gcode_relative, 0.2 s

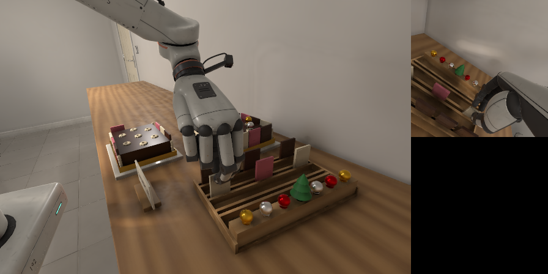R 570 -73 886, 0 0 -100, 7 -100 0, 11, tips 21 50 177, 34 82 178, 9 82 178, -14 57 94, -30 55 84. Camera 438 -406 1121, 27 87 -41, 94 -33 -6

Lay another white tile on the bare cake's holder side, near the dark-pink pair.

G91 G1 X-0.3 Y-0.4 Z-3.7 A0.0 B0.0 C0.0 S3.2
M100 (thumb) 0.1 2.3 0.0
M100 (index) 0.0 -4.2 0.1
M100 (middle) 0.0 -4.0 0.1
